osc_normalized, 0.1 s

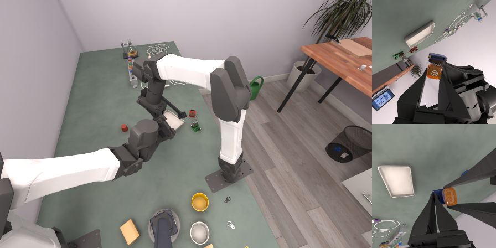R 352 -116 123, 11 29 -95, -63 76 16, 4. L 320 -101 140, 72 -62 -30, 58 32 75, 30. Camera -91 -33 640, 57 -27 -78, -43 -90 0

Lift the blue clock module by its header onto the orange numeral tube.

[0.000, 0.000, 0.000, 0.000, 0.000, 0.000, 1.00, 0.002, 0.004, -0.005, -0.006, -0.010, -0.006, 0.47]
